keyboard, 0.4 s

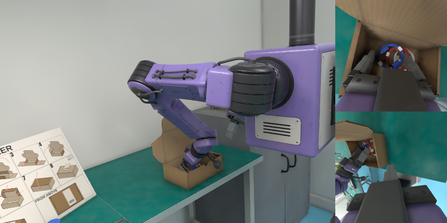R 244 381 1125, -47 85 -22, 58 49 65, 0. L 45 465 1006, -31 77 56, 73 -18 66, 89. Base. Camera 504, -2 21 98, 100 9 0

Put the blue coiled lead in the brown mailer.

R> a11 r11 s3 q4 j4 z20 L> r9 w1 k1 j1
